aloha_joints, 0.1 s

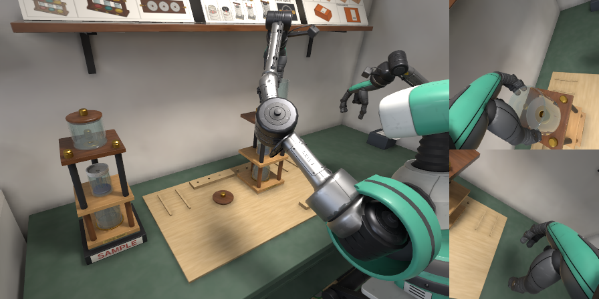R joints 129 68 -71 121 -92 105 -121, 437 -248 351, 0 0 -100, 98 -17 0, 64, tips 15 7 125, 24 86 125, 7 87 125, -10 40 66, -22 39 59. L joints 130 13 -64 51 93 -93 1, 585 17 462, 0 0 -100, -71 71 0, 76, tips 16 -3 125, 24 -94 125, 6 -94 126, -10 -43 56, -22 -42 51. Torso joints 169. Base. Camera -79 665 660, 74 -48 -46, -54 -84 2
[2.264, 0.222, -1.116, 0.892, 1.615, -1.630, 0.011, 0.79, 0.016, -0.003, 0.125, 0.024, -0.094, 0.125, 0.006, -0.094, 0.126, -0.010, -0.043, 0.056, -0.022, -0.042, 0.051, 2.253, 1.191, -1.234, 2.114, -1.607, 1.836, -2.105, 0.67, 0.015, 0.007, 0.125, 0.024, 0.086, 0.125, 0.007, 0.087, 0.125, -0.010, 0.040, 0.066, -0.022, 0.039, 0.059, 0.169, 0.000, 0.000, 0.000]

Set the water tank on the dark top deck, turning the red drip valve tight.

[2.264, 0.147, -1.154, 0.753, 1.540, -1.575, 0.015, 0.63, 0.017, -0.039, 0.121, 0.022, -0.076, 0.126, 0.006, -0.076, 0.123, -0.010, -0.043, 0.056, -0.022, -0.042, 0.051, 2.253, 1.190, -1.234, 2.115, -1.606, 1.836, -2.103, 0.66, 0.015, 0.008, 0.125, 0.024, 0.086, 0.125, 0.007, 0.086, 0.125, -0.010, 0.040, 0.066, -0.021, 0.039, 0.058, 0.169, 0.000, 0.000, 0.000]
